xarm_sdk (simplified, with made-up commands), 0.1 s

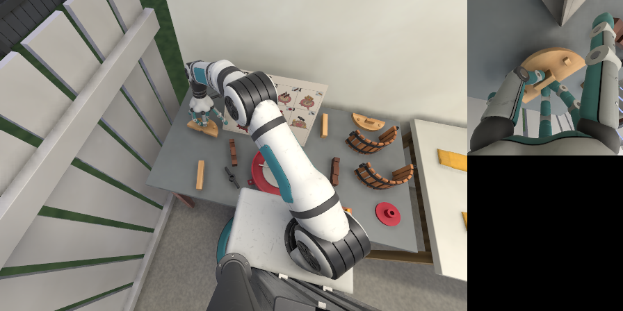R 494 467 66, -26 -8 -96, -96 17 24, 10, tips 0 -14 146, 100 -32 140, 7 11 145, -6 11 146, -100 -32 140. Base. Camera 2 205 843, 41 10 -91, 24 -97 0
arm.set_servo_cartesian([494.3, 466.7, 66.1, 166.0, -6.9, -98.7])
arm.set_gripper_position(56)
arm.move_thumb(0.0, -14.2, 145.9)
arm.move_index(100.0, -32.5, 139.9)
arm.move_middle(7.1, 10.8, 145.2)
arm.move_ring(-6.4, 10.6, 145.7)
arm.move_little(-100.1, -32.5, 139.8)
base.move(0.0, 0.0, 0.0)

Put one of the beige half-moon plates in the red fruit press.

arm.set_servo_cartesian([489.3, 462.1, 101.3, 166.0, -6.9, -98.6])
arm.set_gripper_position(0)
arm.move_thumb(0.0, -0.5, 137.2)
arm.move_index(97.9, -31.5, 140.9)
arm.move_middle(3.1, 0.8, 140.2)
arm.move_ring(-1.4, -0.4, 139.7)
arm.move_little(-98.1, -31.5, 140.8)
